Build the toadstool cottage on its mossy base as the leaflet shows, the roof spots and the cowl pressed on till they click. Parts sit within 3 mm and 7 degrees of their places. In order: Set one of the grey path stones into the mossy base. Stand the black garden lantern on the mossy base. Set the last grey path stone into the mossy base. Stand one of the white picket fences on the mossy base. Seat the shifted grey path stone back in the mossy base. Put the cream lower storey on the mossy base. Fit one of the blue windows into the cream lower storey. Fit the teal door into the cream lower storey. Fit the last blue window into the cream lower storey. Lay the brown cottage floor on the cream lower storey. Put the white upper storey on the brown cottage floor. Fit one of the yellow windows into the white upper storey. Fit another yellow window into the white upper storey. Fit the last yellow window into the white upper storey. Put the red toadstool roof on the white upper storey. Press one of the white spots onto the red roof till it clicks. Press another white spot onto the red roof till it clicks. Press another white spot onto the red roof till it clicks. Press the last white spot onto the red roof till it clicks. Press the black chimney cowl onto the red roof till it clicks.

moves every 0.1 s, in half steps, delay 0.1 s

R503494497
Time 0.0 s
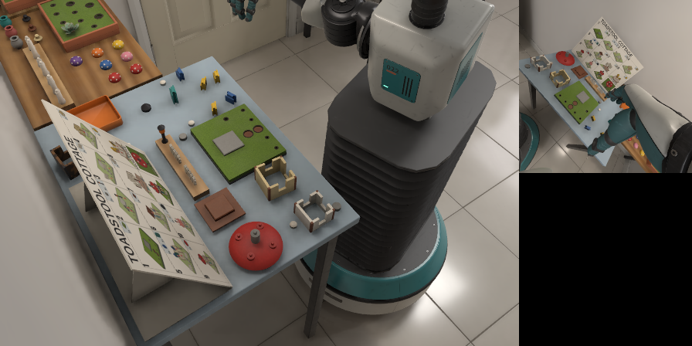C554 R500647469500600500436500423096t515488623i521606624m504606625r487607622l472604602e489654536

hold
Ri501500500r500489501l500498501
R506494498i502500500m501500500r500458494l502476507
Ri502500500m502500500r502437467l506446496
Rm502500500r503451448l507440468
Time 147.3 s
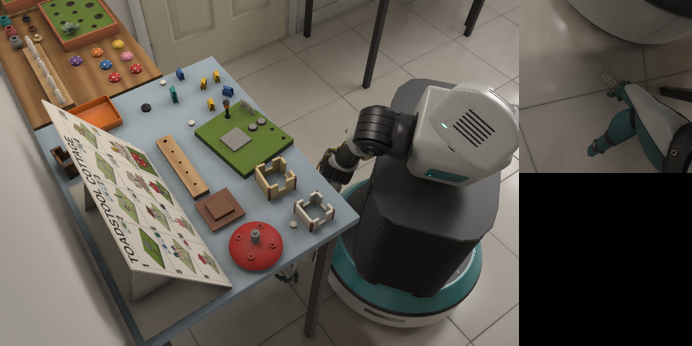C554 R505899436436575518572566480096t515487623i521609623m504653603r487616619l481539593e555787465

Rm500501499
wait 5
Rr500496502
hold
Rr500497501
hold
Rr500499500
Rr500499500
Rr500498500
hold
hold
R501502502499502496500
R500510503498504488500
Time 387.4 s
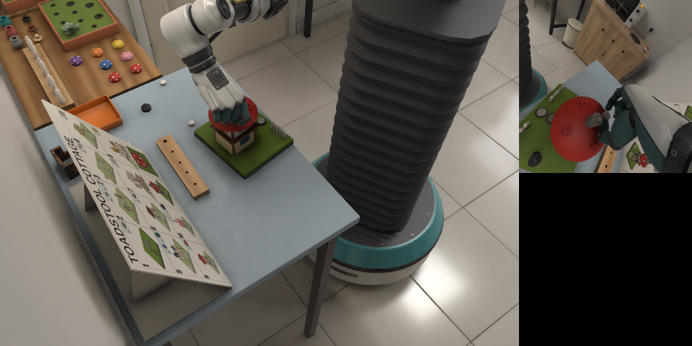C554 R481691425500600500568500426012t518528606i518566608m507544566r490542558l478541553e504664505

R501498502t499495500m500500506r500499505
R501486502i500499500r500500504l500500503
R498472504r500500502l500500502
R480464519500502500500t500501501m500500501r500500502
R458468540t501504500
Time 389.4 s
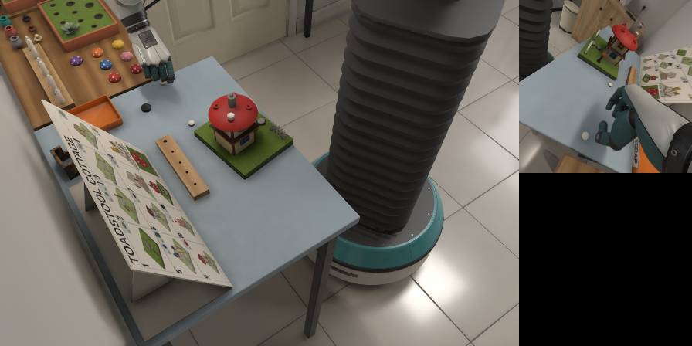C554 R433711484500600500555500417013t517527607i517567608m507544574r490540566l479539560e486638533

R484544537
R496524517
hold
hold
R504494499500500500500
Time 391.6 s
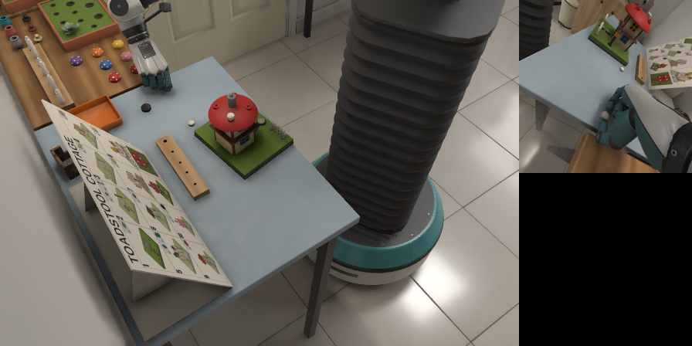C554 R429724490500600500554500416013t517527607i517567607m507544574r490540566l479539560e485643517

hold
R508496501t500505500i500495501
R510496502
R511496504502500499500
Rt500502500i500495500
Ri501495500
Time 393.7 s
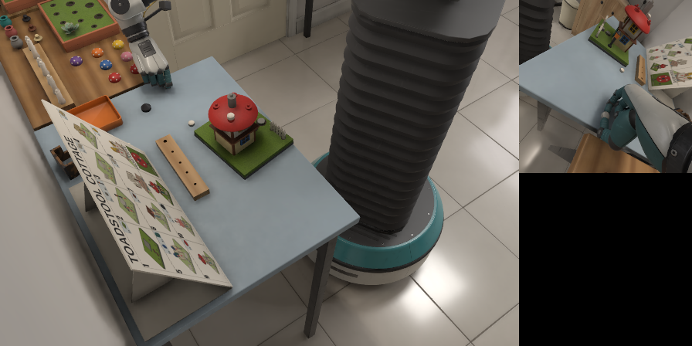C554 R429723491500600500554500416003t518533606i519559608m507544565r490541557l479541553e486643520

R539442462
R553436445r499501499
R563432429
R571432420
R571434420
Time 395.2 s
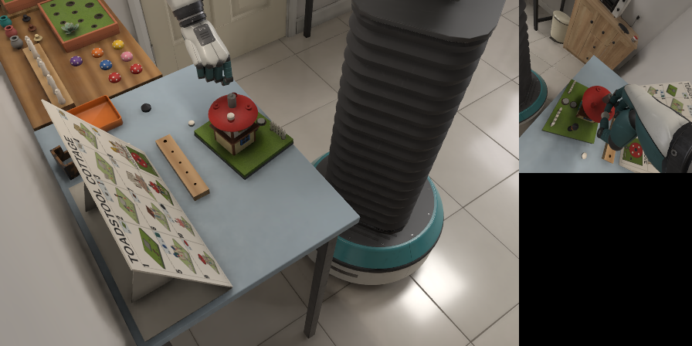C554 R476680445499600500554500416004t518533606i519559608m507545563r490542556l478541551e485631540

R572496443
R555528457
R530548477
R512550493
R503542500
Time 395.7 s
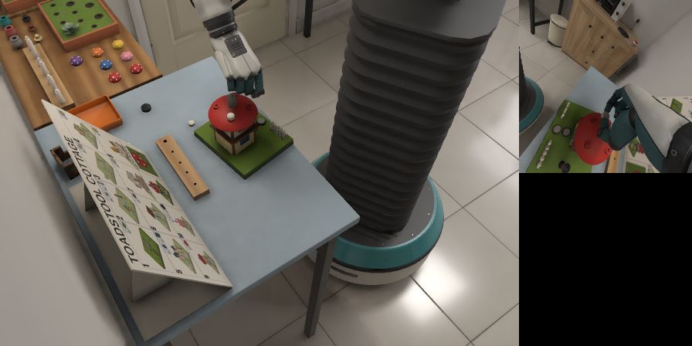C554 R491680434500600500554500416004t518533606i519559608m507545563r490542556l478541551e498657524

R501528502
hold
hold
hold
hold
R502498499
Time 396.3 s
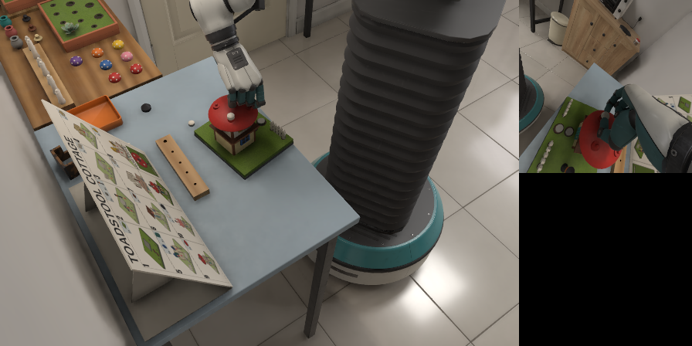C554 R491687434500600500554500416004t518533606i519559608m507545563r490542556l478541551e502661524

R499498498
R497500497
hold
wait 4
R502500499
R502504499
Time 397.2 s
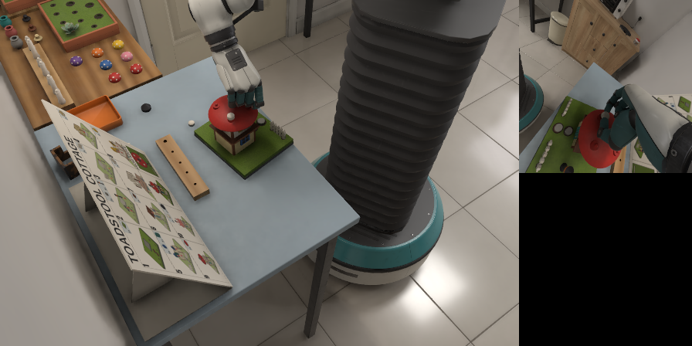C554 R490687434500600500554500416004t518533606i519559608m507545563r490542556l478541551e502661524

R502508499
R502510499
R502510499t501504498i501493496r500501500
R502510499
hold
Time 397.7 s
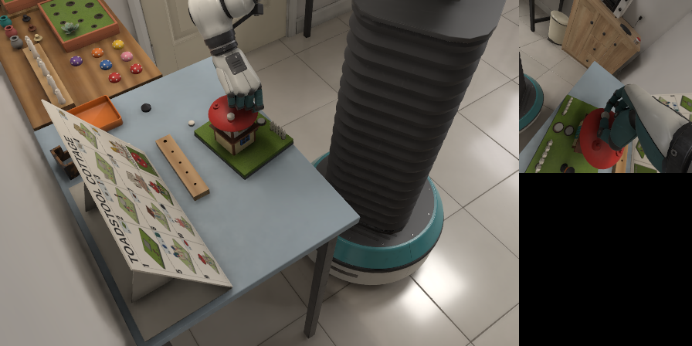C554 R490689434500600500554500416004t518533606i519559607m507545563r490543556l478541551e503662523

R503502500
R502498499
hold
hold
R503498500
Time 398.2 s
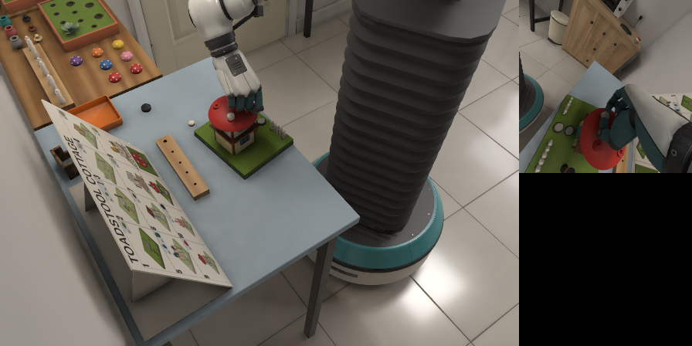C554 R490690434500600500554500416004t518533606i518559607m507545563r490543556l478541551e504663523

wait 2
Rt500505498
Rt501512494i503487492m500500501r500500501l500500501
Rt502520489i504480487
R501500502t503523486i504478484
R501502502t503524486i503477484r500500499
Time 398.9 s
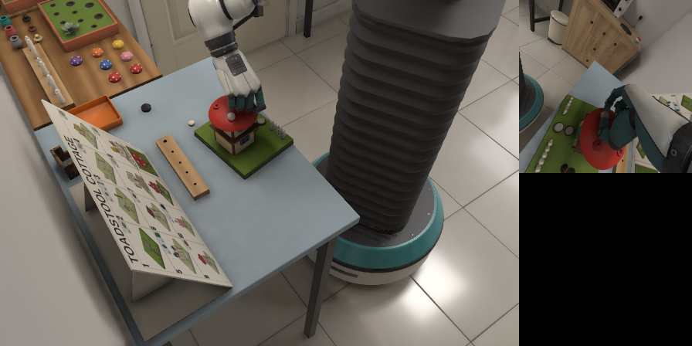C554 R490690434500600500554500416004t518533606i520559608m507545564r490543557l478541552e504663523

R501506502i504477483m500500499
R500512500t503524485l501500499
R500516500
R501520502503500500500
R500522503
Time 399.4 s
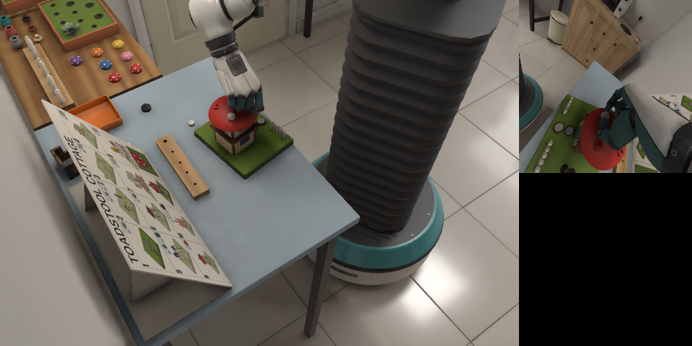C554 R490690434500600499554499416004t519533606i519559607m507545563r490543556l478541551e504663523

R500498497500500500500
R500498500502500499500i505477485
hold
hold
hold
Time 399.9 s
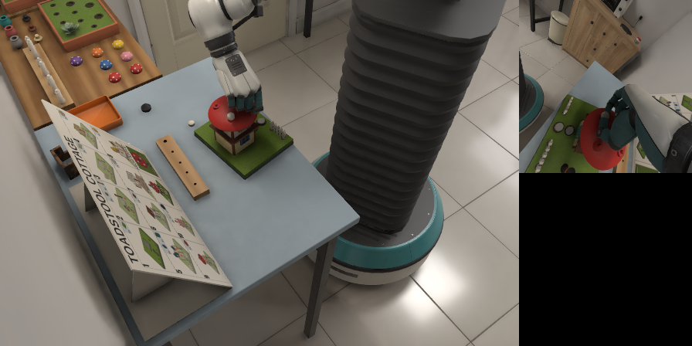C554 R490690434500600500554500416004t519533607i518559608m507545563r490543556l478541551e504663523

hold
R502498499
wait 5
R502498499
hold
Rt502524483i505477483
Rt501516491i503485491
R501500502t500503499i500497499
R501502502t500498500i499502500
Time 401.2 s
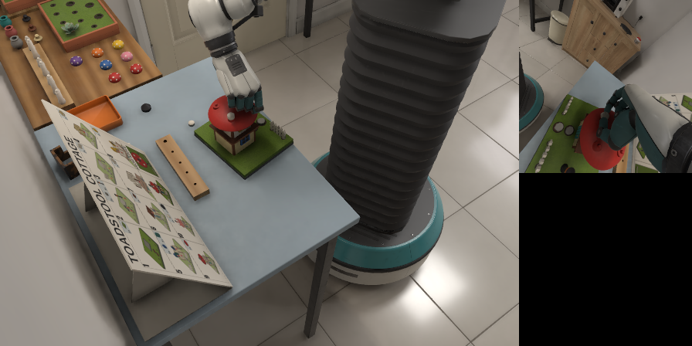C554 R490690434500600500554500416004t519533607i519559608m507545563r490543556l478541551e504663523

Rt500496500i499504500
Rt500492501i499508499m500500502r500499501l500499501
Rt499492502i499508500m500499506r500499504l501497503
Rt498493501i499504500m500498507l500498505
Rt498495500m500499507r500499507
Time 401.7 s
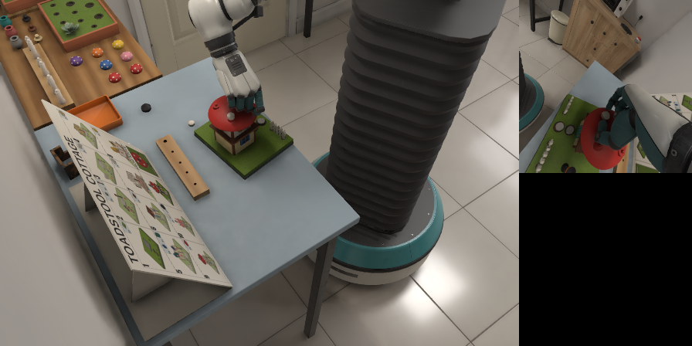C554 R490690434500600500554500416013t519527607i517567608m507544565r490542558l478540552e504663523

R502494499i500499500m500500505r500499505l500500502
R502482499m500501504r500499505l500501503
R494462502t499499500r500500502
R479444509502502499500t500503500l501500502
R458432522502506499500t500504500
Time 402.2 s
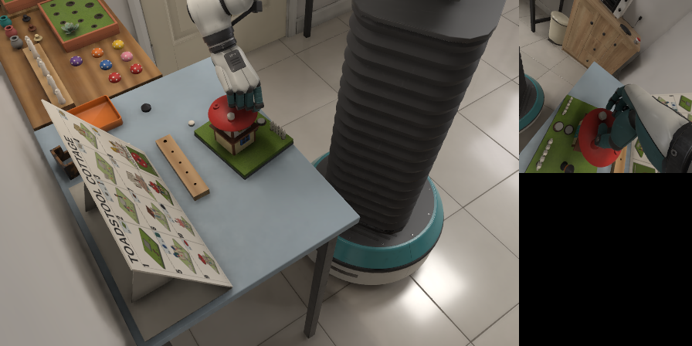C554 R489686434500600500554500416018t517523607i517567608m507544574r490540566l478540558e502661524

R434432534500512500500l500500501
R421446542500516500500l500500501
R416476543500526500500
R427512537500534500500
R443544529500538500500r500500501
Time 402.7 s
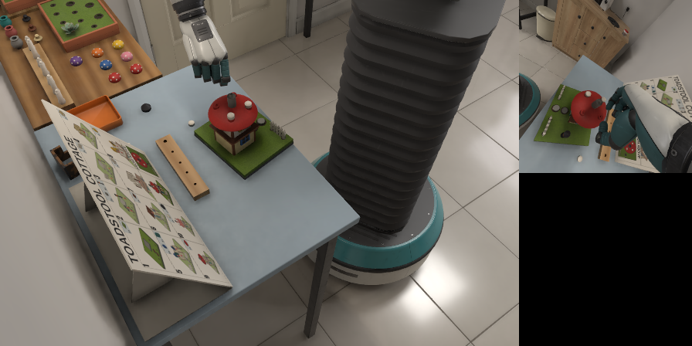C554 R472676443500600501541500409014t517527607i517567608m507544574r490541566l479539559e485633538

R458564522500538500500
R467574517501538502500
R469578516501540502500
R472580516500540503500
R472578516498538501500
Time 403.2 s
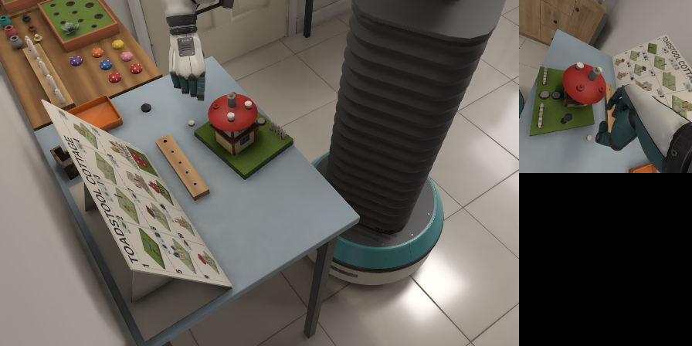C554 R461692448501600501510501400014t517527607i517567608m507544574r490540566l479539559e487630544

R472578516501538502500
R470578514501538502500
R472576513501536502500
R476570512500530503500
R484560508501524502500
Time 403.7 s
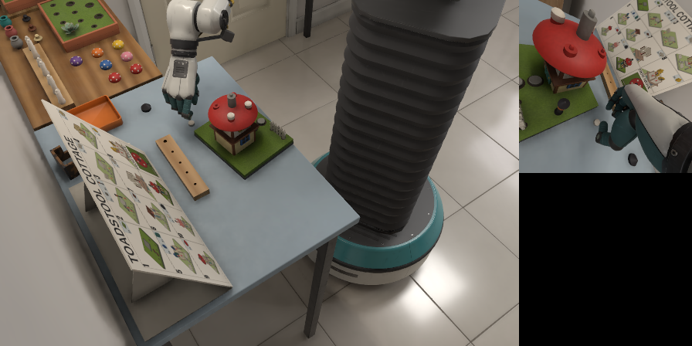C554 R454711452501600501479501402014t517527607i517567608m507544574r490540566l479539559e499649543

R491544505500516500500
R497522503
R500508500
hold
hold
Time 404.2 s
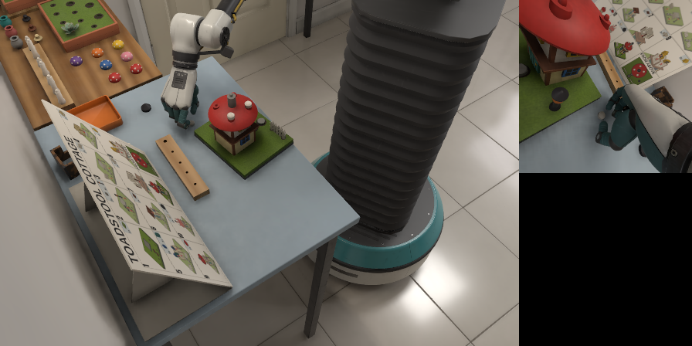C554 R452720453501600500470501405014t517527607i517567608m507544574r490540566l479539559e504657540

R502498496500500503500
R501504492
R501516492500500503500
R502524496
R502518499
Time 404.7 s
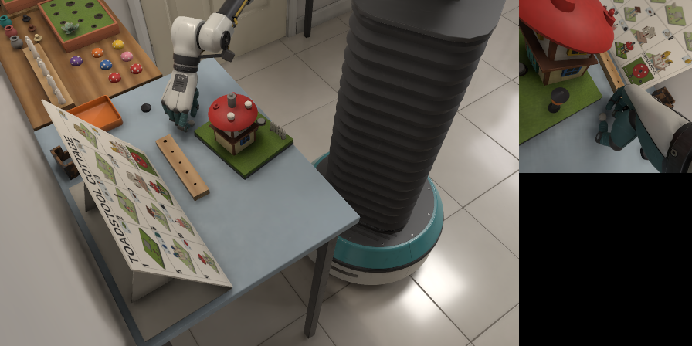C554 R452721452499600500470500405014t517527607i517567608m507544574r490540566l479539559e506659538

R502506499
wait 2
Rt501505500i501495500
R503498500499500498500
Ri501495500
Rt500502500i500495500
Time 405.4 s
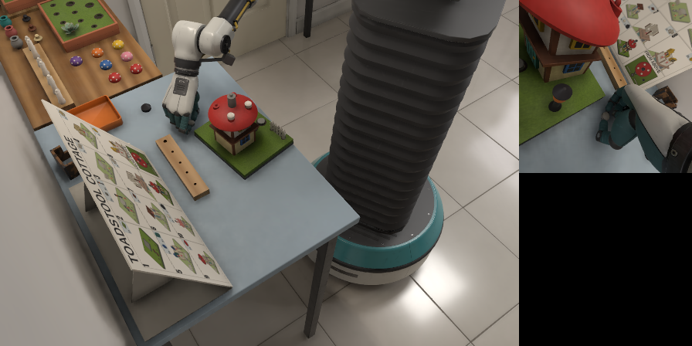C554 R452724452500600500470500405008t517530607i518563608m507544574r490540566l479539559e507661537

R502498499i500495500
R502500499i499500500
Rt500500499i500499499r500500499
Rt501503498i501497498m500500497r500500497l500500498
Rt501504498i501495498l501500497
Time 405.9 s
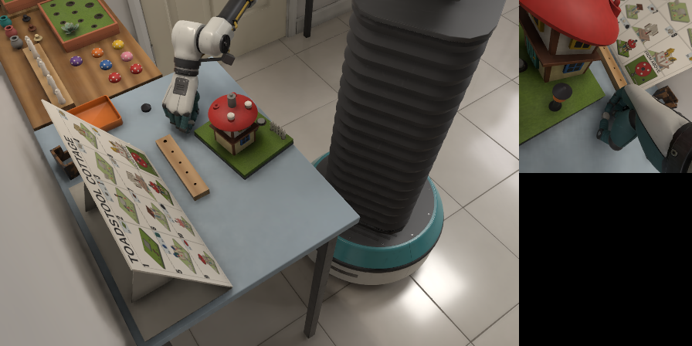C554 R452724452500600499470499405005t517531606i518560607m507544574r490540566l479539559e507660537

Rm500500497r500500497
Rt500505498i501494498m500500497r500500497l501501498
Rm500500497r500500497l500500498
Rm500500497r500500497l500500498
Rm500500497r500500497l500500498
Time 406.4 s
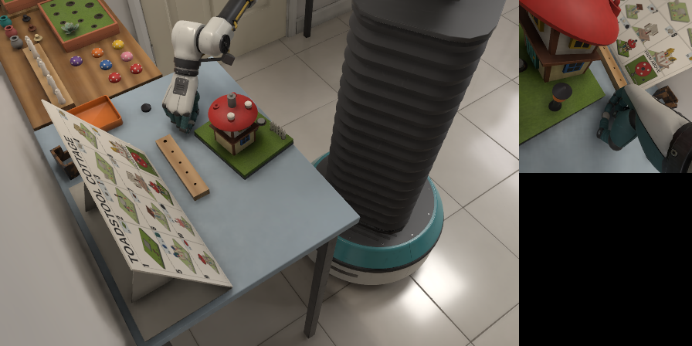C554 R452724452500600499470499405004t518533606i519559607m507544569r490540561l479540555e507660537

hold
R502496499m500500497r500501497l500501498
R502488499
R503476497503500500500m500500497l500501498
R512452495503506500500i501493497m500501498r499501499
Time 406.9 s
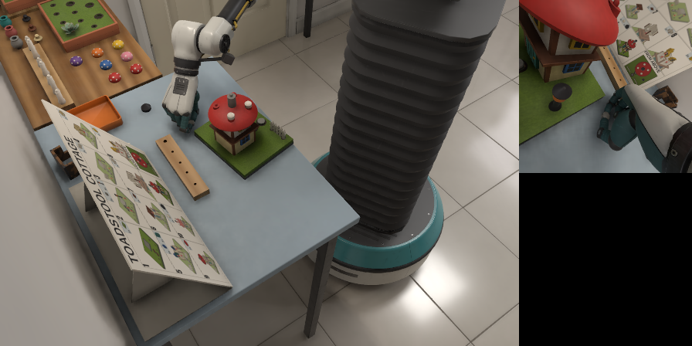C554 R452723452500600499470500405004t518533606i519559608m507544565r490541557l479541552e507660537

R523432494502514499500
R536414491500524500500
R547406487500530500500r500502499l500501500
R554402484500534500500
R556402482500536500500
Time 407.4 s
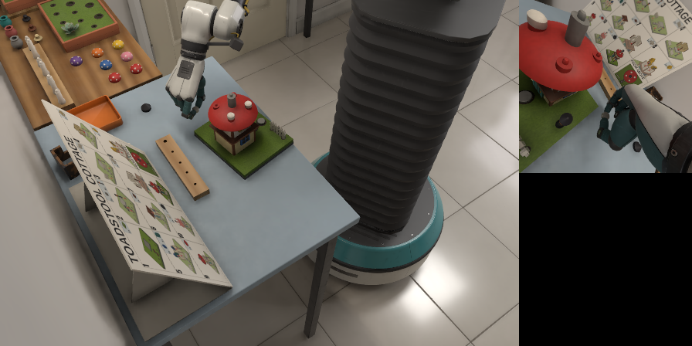C554 R458708451500600500457500410004t518533606i518559608m507545563r490542556l478541551e504654544

R556404482500536500500
R556408482500536500500
R554424481502536499500
R554442481502536499500
R553470482502534499500
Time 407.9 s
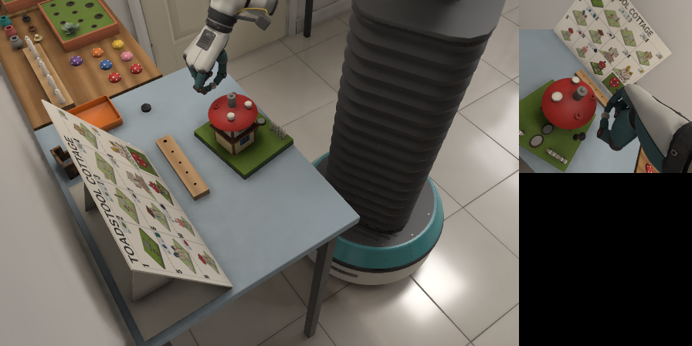C554 R471686447500600500432500426004t518533606i518559608m507545563r490543556l478542551e507659541

R548492483503530500500
R541508484503524500500
R532516489503518500500
R519520495
R509522498500504500500
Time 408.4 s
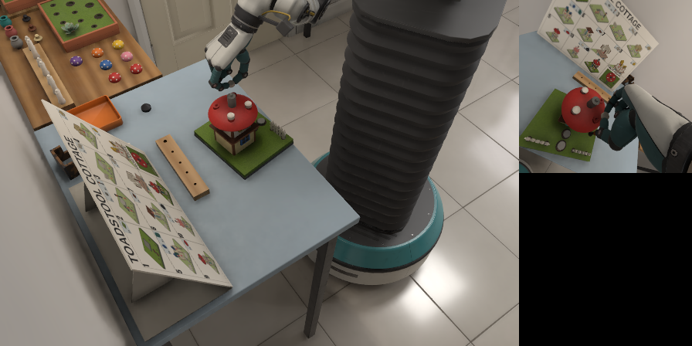C554 R480683444500600500418500443004t518533606i518559608m507545563r490543556l478542551e533679517

R502514499
R502506499500500500500
hold
hold
hold
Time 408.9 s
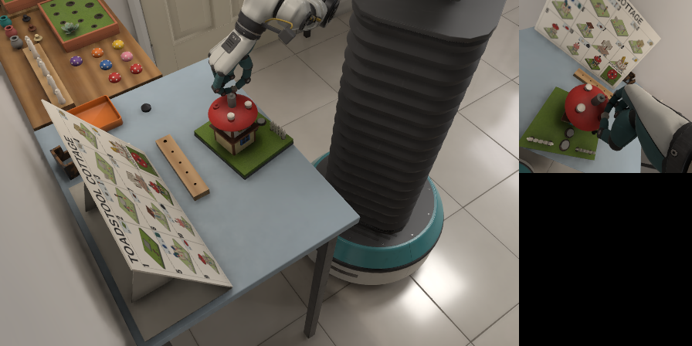C554 R482687444500600501416500446004t518533606i518559608m507545563r490543556l478542551e537680516

hold
hold
R500498500
R499500498
R499504498499500498500
R502508499
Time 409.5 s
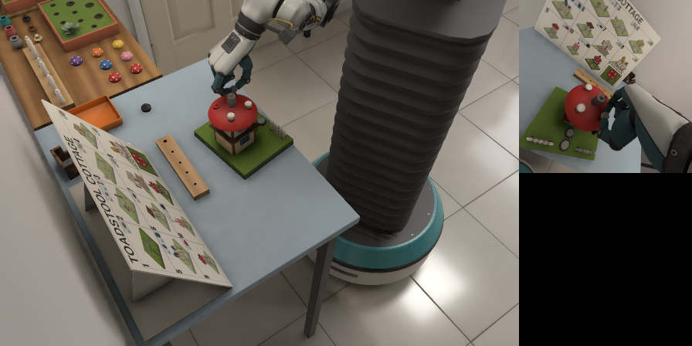C554 R481687444500600501416500446004t518533606i518559608m507545563r490543556l478542551e536680516

R503510500
R502510499
R502510499
R502508499
R502498499
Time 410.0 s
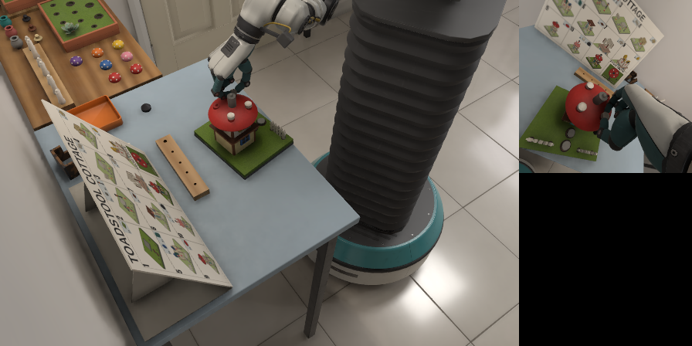C554 R481690444501600500416501446004t518533606i518559608m507545563r490543556l478542551e537680518

hold
hold
hold
hold
hold
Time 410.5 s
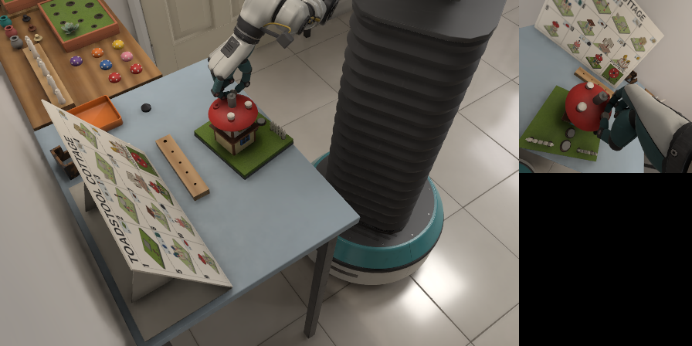C554 R481690444501600500416501446004t518533606i518559608m507545563r490543556l478542551e536680518

hold
Rt501512494i502488493m500500501r500499501l501499501
Rt502520489i504481487m500500502
R504500499500500503500t503523486i505478484m500500501
R504502499t503524484i505477483l500500499
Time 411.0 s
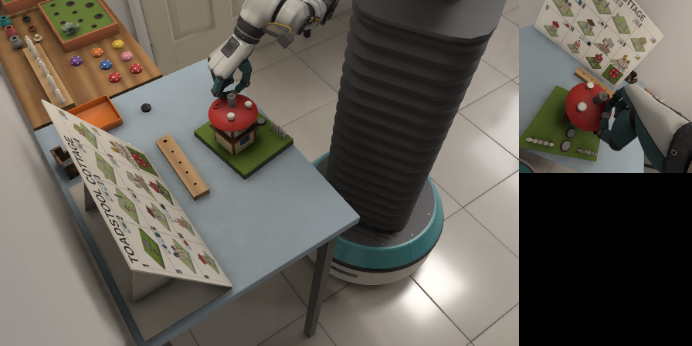C554 R481690444501600500416500446004t517533607i518559608m507545564r490542557l478541552e536680518

R504506499m500500499r500501499
R504510499
R504514499
R504518499
R504522499
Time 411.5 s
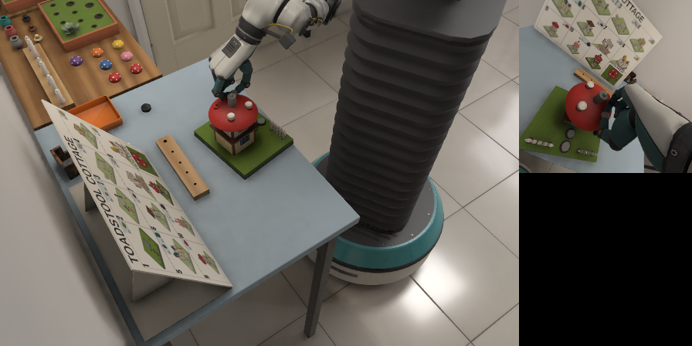C554 R481690444499600499416498446004t517533606i519559607m507545563r490543556l478541551e538680518

R504524499
R500498497500500500500
R502498499502500499500
hold
hold
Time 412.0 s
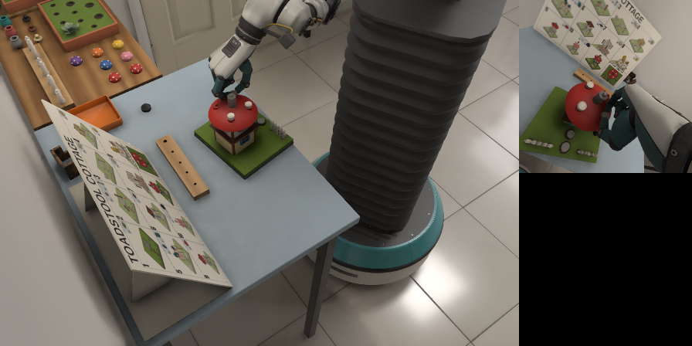C554 R481690444499600499416498446003t517533607i519559608m507545563r490543556l478541551e538680519

hold
R503500497
R503500497502500499500t503523485i504477484
R504500499t501512494i502488494
Rt500499500i500499500
R504500499502500499500t500497500i499502500
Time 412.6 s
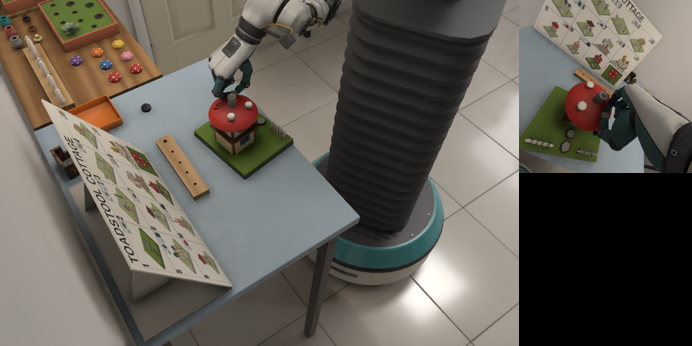C554 R481690444499600499416499446003t517533607i519559608m507545563r490543556l478541551e538680518

Rt500495501i499505500
Rt500492501i499508499m500499503r500498502l500499501
Rt500496500i499508500m500499507r500498504l500499503
Rt500499499i499505500m500498507r500498507l501497504
Ri499501500m499500506l501499505
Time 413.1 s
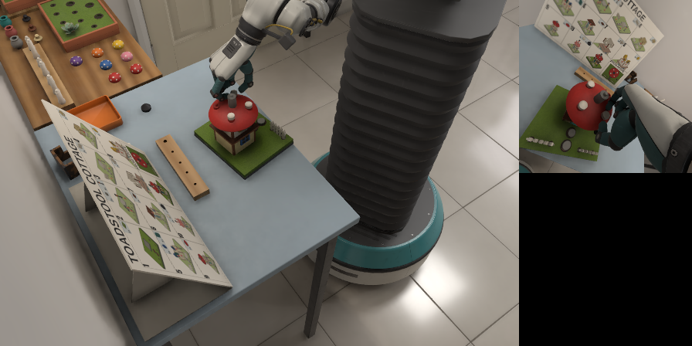C554 R482690444500600500416500446013t517526608i518565607m507544565r490542557l478541552e538680518

R502490499m499500504
R500476497502500499500i500499500r500500502l500500502
R484474500503498497500m500500502r500500502l500500502
R457482505r500500502
R429506512502496499500l500500502
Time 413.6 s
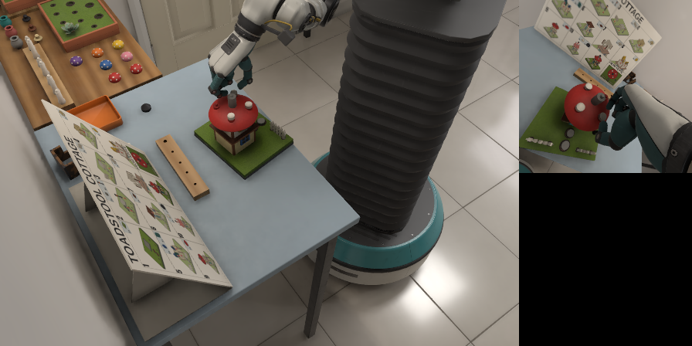C554 R481687444500600501416501446014t517527607i517568608m506543573r490541564l478539558e535679517

R409526516
R399542516500496500500
R397544513498496501500
R399546506498494501500
R399548498498494501500
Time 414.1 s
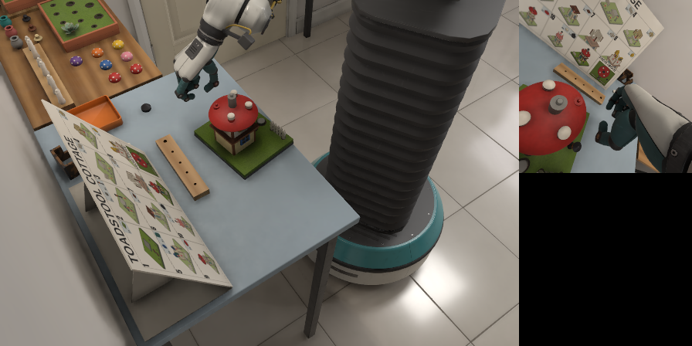C554 R459694448501600502418502443014t517527607i517568608m506543574r490541566l478539559e511666532

R399552488498492501500
R401552478498492501500
R402552470498490501500
R404552460498490501500
R410552458500490503500
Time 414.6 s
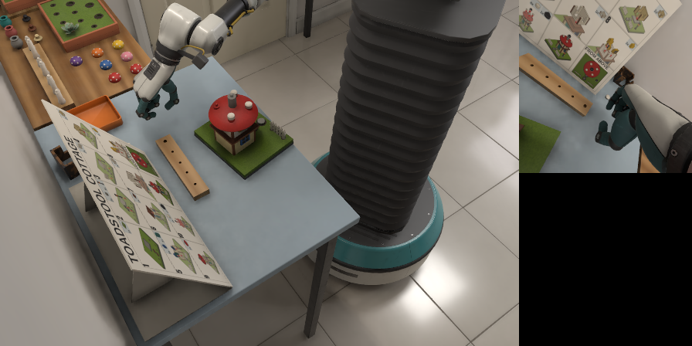C554 R435706445502600501421502438014t517527607i517568608m506543574r490541566l478539559e504663522

R420550457501490502500
R438546466500492503500
R457542473498494501500
R477532485
hold
